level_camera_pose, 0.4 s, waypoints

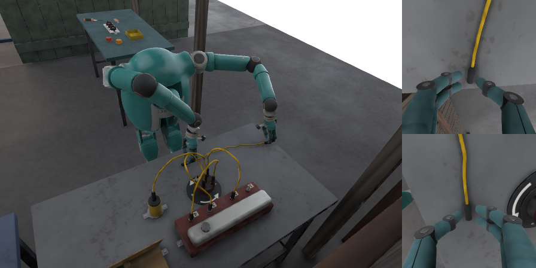R -11 962 864, -11 98 -15, 52 -7 -85, 24, tips 0 -21 145, 12 20 146, -12 20 146. L 451 960 1043, 19 98 -2, -30 8 95, 24, tips 0 21 145, 12 -20 147, -12 -20 147. Base. Camera 1006, 4 67 74, 100 -6 0
R497741466489598485552493415024t500500500i500500500m500500500 L613740511519598498470508595024t500500500i500500500m500500500 B500500500

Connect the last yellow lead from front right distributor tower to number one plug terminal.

R496746466490598485554493416025t500499500i500501500 L612746512525597497476509597025t500501500i500499500
